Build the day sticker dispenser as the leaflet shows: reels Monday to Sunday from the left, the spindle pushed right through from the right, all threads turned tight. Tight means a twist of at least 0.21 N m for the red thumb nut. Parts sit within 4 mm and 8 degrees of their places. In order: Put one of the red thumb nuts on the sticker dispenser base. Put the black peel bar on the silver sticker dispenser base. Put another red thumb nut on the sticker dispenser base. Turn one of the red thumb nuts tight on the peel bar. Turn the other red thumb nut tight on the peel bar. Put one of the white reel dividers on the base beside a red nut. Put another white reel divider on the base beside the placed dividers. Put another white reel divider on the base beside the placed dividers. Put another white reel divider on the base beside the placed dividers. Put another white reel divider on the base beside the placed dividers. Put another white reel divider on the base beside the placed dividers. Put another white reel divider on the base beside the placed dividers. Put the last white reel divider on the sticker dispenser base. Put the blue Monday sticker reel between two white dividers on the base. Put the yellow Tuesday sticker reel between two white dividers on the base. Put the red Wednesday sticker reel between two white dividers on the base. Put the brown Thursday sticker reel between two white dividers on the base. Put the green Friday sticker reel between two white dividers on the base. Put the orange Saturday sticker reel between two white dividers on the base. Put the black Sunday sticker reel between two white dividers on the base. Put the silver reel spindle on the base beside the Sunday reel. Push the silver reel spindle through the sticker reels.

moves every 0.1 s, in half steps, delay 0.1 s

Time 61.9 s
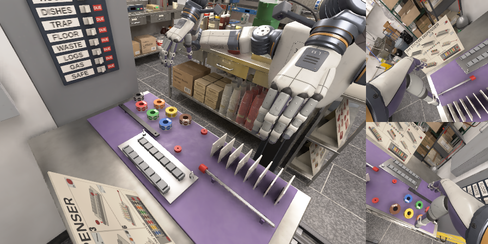C541 R500570418500600500429500430096t515488623i521606624m504606625r487607622l472604602e518573501 L549560320500600500571500570096t515512623i521394624m504394625r487393622l472396602e634550307

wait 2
Ri501500500r500489501l500498501
Ri502500500m501500500r500458494l502476507
Rm502500500r502436467l506446496
Rm502500500r503447447l507438468
Ri501500500r502475452l504460454
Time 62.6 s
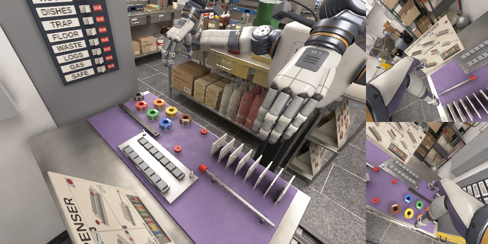C541 R500570418500600500429500430096t515488623i523605624m505606625r488552605l476565606e518573501 L549560320500600500571500570096t515512623i521394624m504394625r487393622l472396602e634550307

Rl502487464
hold
Rr500500498
Rl501500498
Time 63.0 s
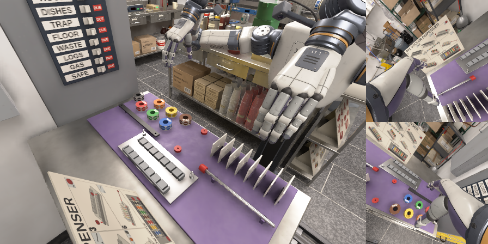C541 R500570418500600500429500430096t515488623i524605624m506606625r490540567l479539563e518573501 L549560320500600500571500570096t515512623i521394624m504394625r487393622l472396602e634550307

R501502494497500496500
R503504485495500493500l500500498
R506508477490502488500l500500498e500500498
R510512468485502482500e499504496
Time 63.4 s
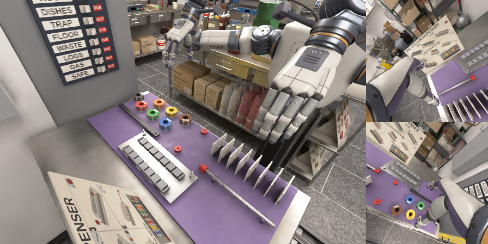C541 R501571416504600496428500430096t515488623i524605624m506606625r490540567l479539561e518574500 L549560320500600500571500570096t515512623i521394624m504394625r487393622l472396602e634550307

R513512459482504477500l500500498e499504496
R515514448477504472500e499510494
R517512440473506466500e499508492
R522514433470508459500e496512491
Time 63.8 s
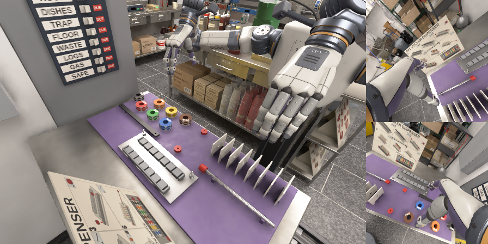C541 R505573405522596481427504432096t515488623i524605624m506606625r490540567l478539560e517575499 L549560320500600500571500570096t515512623i521394624m504394625r487393622l472396602e635550307

R524510429468512449500e496514489
R525508424465516441500e498516488
R522502421464520435500e497514486
R518498419465524429500e497516486
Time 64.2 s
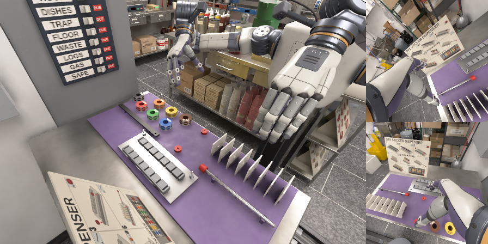C541 R511574389553574458424518437096t515488623i524605624m506606625r490540567l478539559e516578496 L549560320500600500571500570096t515512623i521394624m504394625r487393622l472396602e634550307

R510494421465526419500e499522484
R500492421465530411500e499520484
R484492424468534404500e499520486
R466494427469540396500e499522482
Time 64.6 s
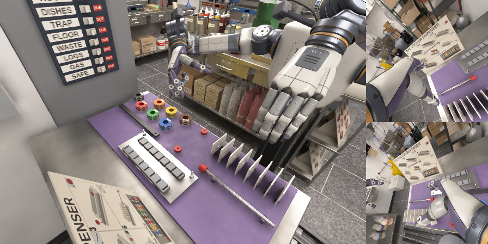C541 R512571373571522433432548444096t515488623i524605624m506606625r490540567l478539559e516582492 L549560320500600500571500570096t515512623i521394624m504394625r487393622l472396602e634550307

R447500432470542390500e501526482
R426512438473546383500e500526480
R411524449474548381500e503528481
R411522457471548375500e502528479
